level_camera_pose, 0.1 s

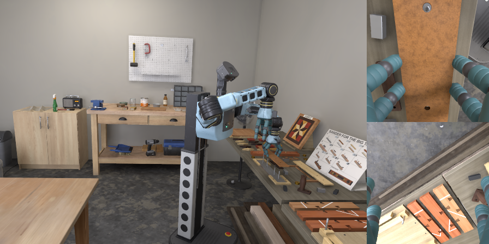R 406 309 1211, 0 100 0, 50 0 86, 112, tips 19 -66 131, 19 66 131, -19 66 131, -19 -66 131. L 606 543 1599, 0 100 0, -100 0 -6, 51, tips 19 33 131, 19 -35 131, -19 -34 131, -19 33 131. Base. Camera 660, 1 21 98, 100 -4 0
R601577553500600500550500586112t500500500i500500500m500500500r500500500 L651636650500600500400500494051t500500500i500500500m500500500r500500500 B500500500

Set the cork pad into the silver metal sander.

L651643650500600500400500494036t500473492i500542483m500541483r500460484
